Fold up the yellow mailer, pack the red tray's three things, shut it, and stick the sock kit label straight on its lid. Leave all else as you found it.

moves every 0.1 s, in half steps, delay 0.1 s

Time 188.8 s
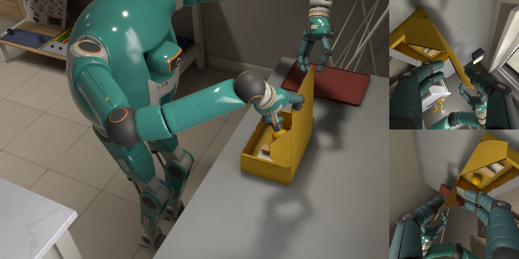C543 R547695472549573547415552508037t500472645i512527646m488527647e445667434 L571693517484574434550449430037t500528645i512474646m488473646e545671618

R510500515494494489500 L484500474493494488500e498496507
R508500516495496494500 L487500475e501494494
R507500515t500499501 L491498479
R504504507 L494504487
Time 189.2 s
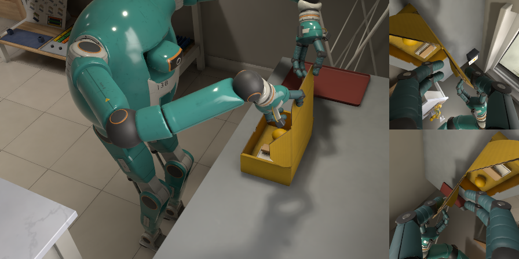C543 R549694475553571546419559502037t500472645i512527646m488527647e445668435 L568692512493571430548441435037t500528645i512474646m488473646e545670620

hold
hold
hold
R498500507488486492500i500496500m500496500 L492502499500514484500t500496500i500504500m500504500
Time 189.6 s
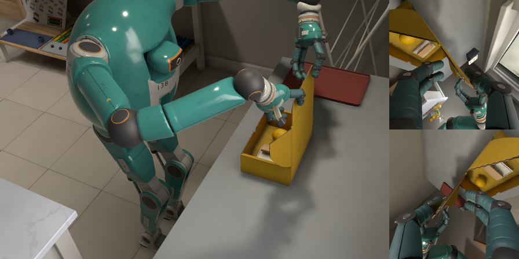C543 R549695476553571546419559502039t500471646i512527646m488527647e446668435 L567693511492571430548441435037t500528645i512474646m488473646e545670618

R493500514475472482500i500495500m500495500 L483502498499528470500t500495500i500505500m500505500
R488500517472466479500m500495500 L479502499500534466500m500505500
R486502517472466482500t500502500i500501500m500499500 L478504502502534465500t500499500i500501500m500501500
R484508518470464483500t500510498i500496499m500495499 L477508503503536466500t500492498i500506499m500506499
